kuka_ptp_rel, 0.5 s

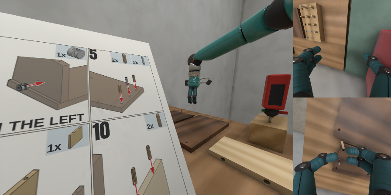R joints 120 100 -113 77 110 -75 -116, 473 -579 87, -3 -1 -100, -38 92 0, 17, tips 0 -18 130, 12 17 131, -12 16 131. L joints 133 78 -124 75 -41 68 97, 579 339 129, 1 -33 -94, 0 94 -33, 101, tips 0 59 145, 12 -58 147, -12 -58 147. Torso joints 392. Base. Camera 173 -52 197, 82 -56 -14, -57 -83 0

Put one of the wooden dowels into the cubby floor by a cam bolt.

R: PTP_REL {A1 0.57, A2 -0.07, A3 -5.80, A4 1.35, A5 1.75, A6 6.20, A7 -10.32}
L: PTP_REL {A1 0.16, A2 0.09, A3 -0.01, A4 0.10, A5 -0.06, A6 0.04, A7 0.07}
L: GRIP(100.4)
